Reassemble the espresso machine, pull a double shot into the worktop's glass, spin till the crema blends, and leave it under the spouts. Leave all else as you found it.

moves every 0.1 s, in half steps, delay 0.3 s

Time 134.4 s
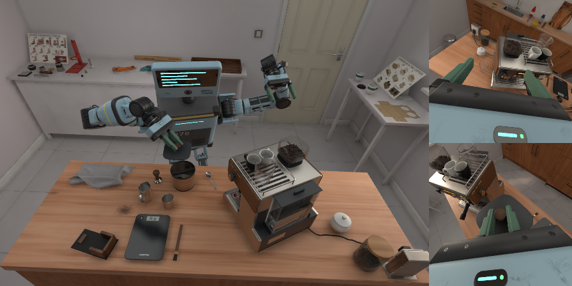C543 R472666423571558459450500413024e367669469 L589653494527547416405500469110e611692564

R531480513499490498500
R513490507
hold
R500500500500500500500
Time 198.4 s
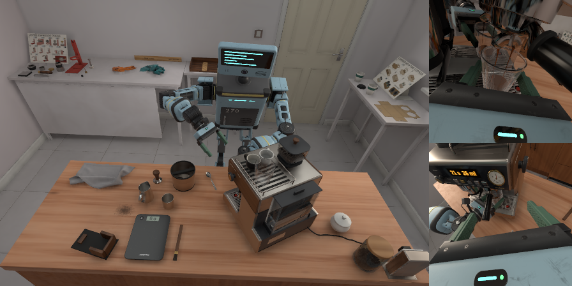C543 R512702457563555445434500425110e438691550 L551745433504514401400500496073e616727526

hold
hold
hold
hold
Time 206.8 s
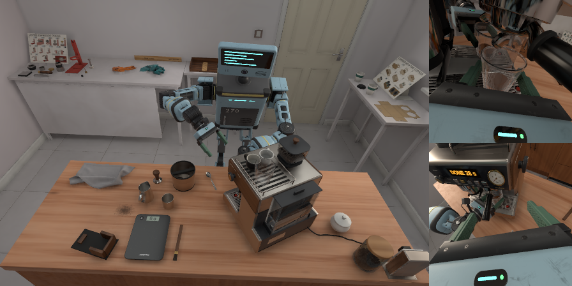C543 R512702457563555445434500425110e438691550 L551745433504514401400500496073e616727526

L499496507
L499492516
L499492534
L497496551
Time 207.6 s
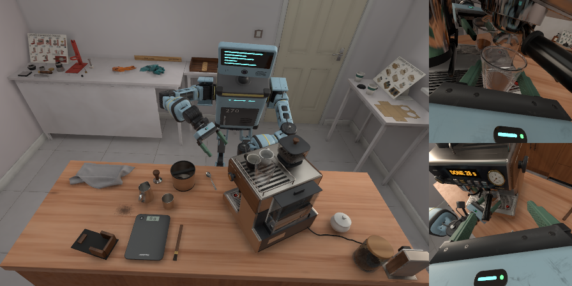C543 R512702457563555445434500425110e438691550 L550744440503515401400500497073e619727526

L507498566
L510498567e521502503
L511498566e520500503
L511498562e517502503
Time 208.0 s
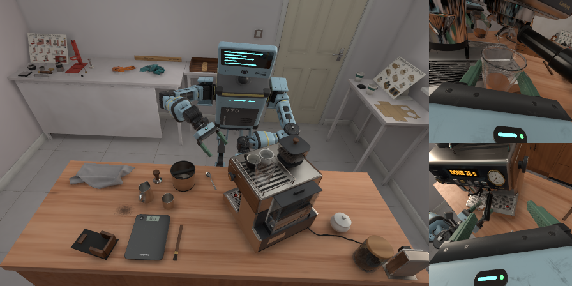C543 R512702457563555445434500425110e438691550 L551744454503514401400500497073e625729527

L508498547
L507500532
L509498518
L510500511
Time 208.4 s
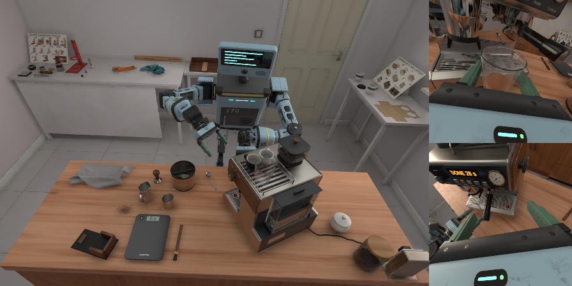C543 R512701457563555445434500425110e438691550 L553743469503515401400500497073e629730527

L496500513
L480500513
L471500492
L479498468
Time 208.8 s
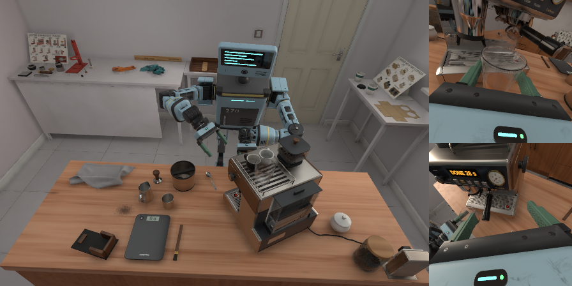C543 R512702457563555445434500425110e438691550 L555743474503514401400500496073e631730528

L510498466
L541500479
L545500513
L526498543
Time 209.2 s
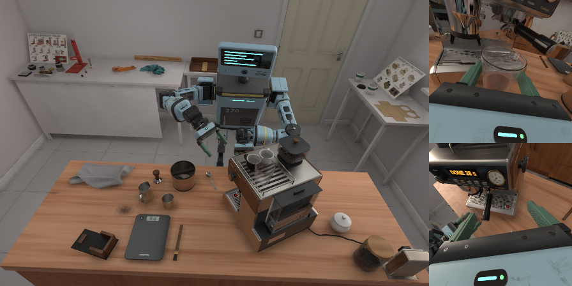C543 R512702457563555445434500425110e438691550 L551743472504514401400500496073e626731527

L486500543
L456500525
L455500487
L475500459
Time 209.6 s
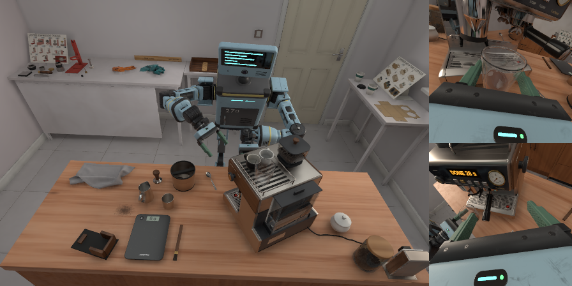C543 R512702457563555445434500425110e438691550 L558743473503514401400500497073e634731528

L512500458
R503500501 L544500475e542488503
L547498512
L526498543
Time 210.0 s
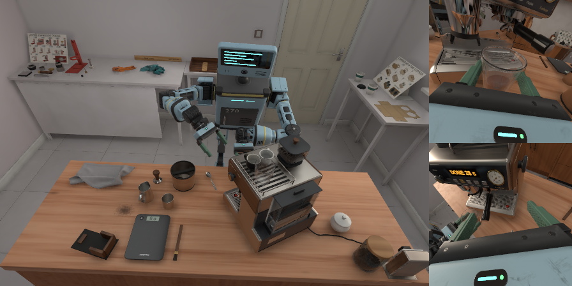C543 R512702457563555445434500425110e438691550 L550743472504514401400500496073e626731527

L486500543
L456500525
L455500487
L475500456
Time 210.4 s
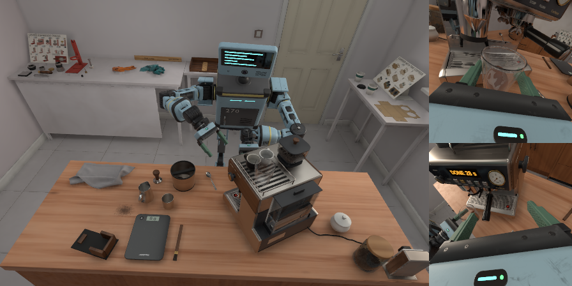C543 R512702457563555445434500425110e438691550 L558743473503515401400500497073e634730528

L512498458
L542498476
L545498513
L526500543
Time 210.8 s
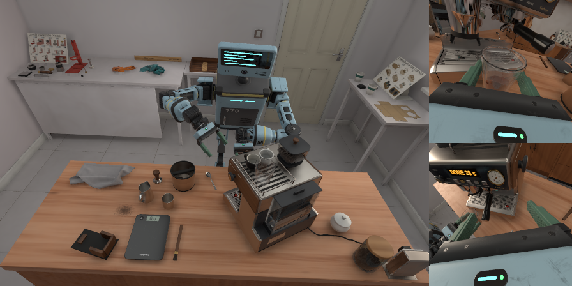C543 R512702457563555445434500425110e438691550 L550743472504514401400500496073e626731527

L488500542
L458500524
L453500488e453496492
L475500459e472490494
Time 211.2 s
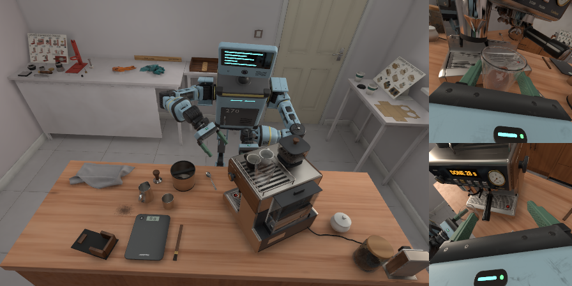C543 R512702457563555445434500425110e438691550 L558743473503514401400500497073e634731528

L514500457e511490499
L544502475
L545498513
L526498543
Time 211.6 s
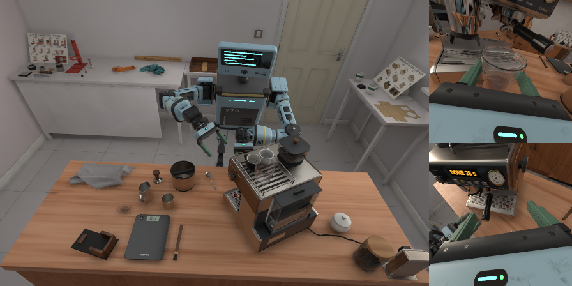C543 R512702457563555445434500425110e438691550 L550743472504514401400500496073e626731527

L486500543
L456500525
L455500487
L475500456
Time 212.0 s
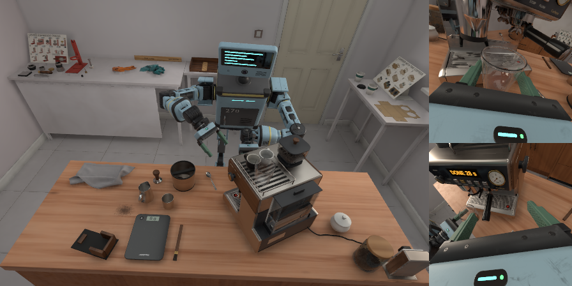C543 R512702457563555445434500425110e438691550 L558743474503514401400500497073e634731528

L512498458
L543500478
L545498513
L525500541
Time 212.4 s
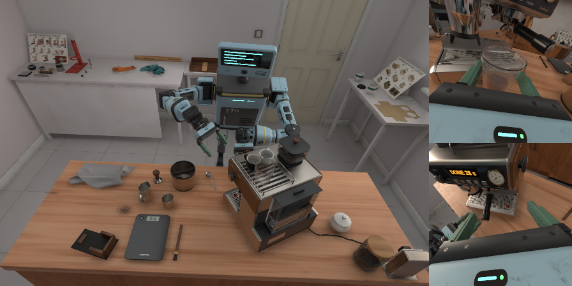C543 R512702457563555445434500425110e438691550 L550743472504514401400500496073e626731527

L488500542
L458500524e456500493
L455500487e455494491
L475500459
